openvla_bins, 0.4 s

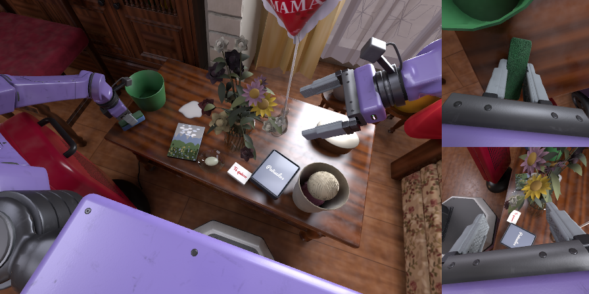R 184 -73 457, -73 19 65, 10 -92 39, 94. L -349 -109 845, 17 36 92, 64 67 -38, 28. Camera 1099, 0 -47 -88

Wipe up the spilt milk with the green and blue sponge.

128 128 128 128 128 128 255 179 123 118 110 103 83 52
